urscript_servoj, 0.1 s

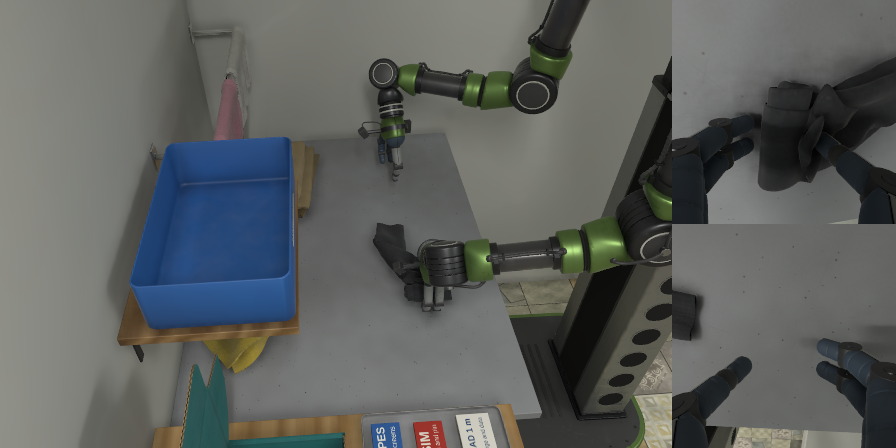R joints 22 2 90 36 -111 65, 433 -299 92, 0 0 -100, 17 -99 0, 60, tips 0 -39 145, 12 38 147, -12 37 146. L joints -8 -8 85 52 -75 85, 390 64 23, 0 -19 -98, 0 -98 19, 54, tips 0 36 145, 12 -35 146, -12 -35 146. Torso joints 717. Base. Camera 599 876 1001, -1 -73 -68, -100 4 -3
servoj([0.3867, 0.0317, 1.5623, 0.6242, -1.9354, 1.1379]) # right
rq_move(135) # right
set_thumb([0.000, -0.039, 0.145]) # right
set_index([0.012, 0.038, 0.147]) # right
set_middle([-0.012, 0.037, 0.146]) # right
servoj([-0.1459, -0.1354, 1.4826, 0.9128, -1.3163, 1.4814]) # left
rq_move(145) # left
set_thumb([0.000, 0.036, 0.145]) # left
set_index([0.012, -0.035, 0.146]) # left
set_middle([-0.012, -0.035, 0.146]) # left
set_torso([0.717])
set_base([0.000, 0.000, 0.0000])

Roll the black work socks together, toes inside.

rq_move(134) # right
set_index([0.012, 0.038, 0.146]) # right
set_middle([-0.012, 0.038, 0.146]) # right
servoj([-0.1389, -0.1339, 1.4761, 0.9251, -1.3212, 1.4722]) # left
rq_move(161) # left
set_thumb([0.000, 0.030, 0.145]) # left
set_index([0.012, -0.031, 0.146]) # left
set_middle([-0.012, -0.031, 0.146]) # left
